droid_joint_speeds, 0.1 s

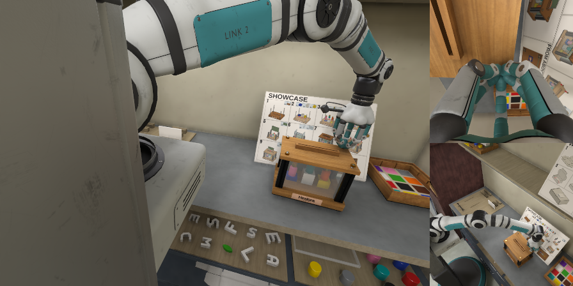R joints 43 66 46 0 68 13, 598 -496 180, 1 0 -100, 56 -83 1, 4, tips 0 -11 145, 8 -4 144, 6 8 145, -6 7 144, -9 -3 144. Torso joints 824. Base. Camera -133 -192 486, 86 20 -46, 25 -97 6

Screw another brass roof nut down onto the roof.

[0.00, 0.00, 0.00, 0.00, 0.00, 0.00, 1.00, 0.000, 0.000, 0.000, 0.000, 0.000, 0.000, 0.000, 0.000, 0.000, -0.011, 0.008, 0.000, 0.000, 0.000, 0.000, 0.000, 0.000, 0.000, 0.00]
